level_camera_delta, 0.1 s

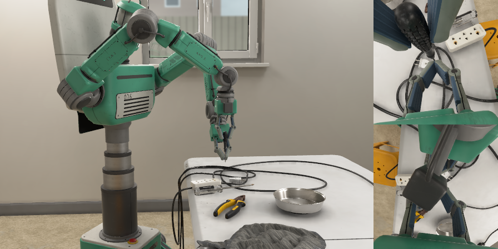R 139 256 1410, 0 100 0, 99 0 15, 17. L 137 338 1427, 9 73 -68, -99 0 -14, 0. Base. Camera 1168, 0 15 99, 100 1 0

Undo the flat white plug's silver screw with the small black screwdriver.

R500500500501500500491 L500500499500500500526 B500500500
